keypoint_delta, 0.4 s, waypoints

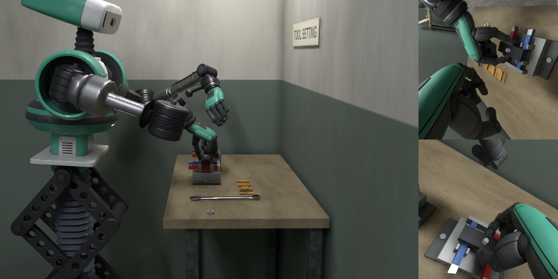R -13 360 1734, 0 98 20, 100 0 1, 11, tips 16 30 124, 16 67 125, 6 45 63, -10 43 56, -22 42 51. L 57 263 1828, 56 83 -6, 31 -15 94, 12, tips 18 -28 106, 18 -66 108, 6 -43 74, -10 -40 66, -22 -39 59. Base. Camera 442, 0 17 99, 100 0 0

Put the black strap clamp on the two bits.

R500510500512501499489501500t502515496i502485496m500499502r500500500l500500500 L500499500501500504498502495i500500501m500500500r500500499l501500499 B500500500
